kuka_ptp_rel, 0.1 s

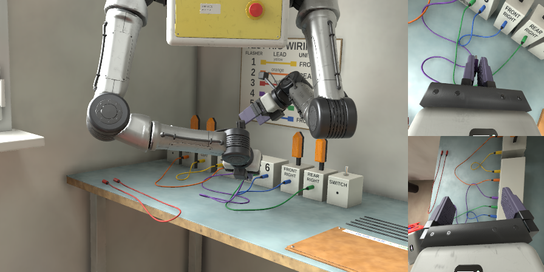R joints -36 3 -1 140 -135 73 -48, 239 -119 227, 41 68 -61, 80 -59 -12, 94. L joints -27 13 -80 100 -81 -62 -100, 36 -79 104, 78 -29 -55, -36 -93 0, 11. Torso joints 546. Base. Camera -1452 138 456, 98 -6 -17, -6 -100 2

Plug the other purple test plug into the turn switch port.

R: PTP_REL {A1 -0.15, A2 -0.03, A3 -0.05, A4 0.04, A5 -0.03, A6 -0.06, A7 -0.04}
L: PTP_REL {A1 1.38, A2 -0.90, A3 -0.45, A4 -0.91, A5 1.99, A6 1.90, A7 -2.41}
L: GRIP(0.0)
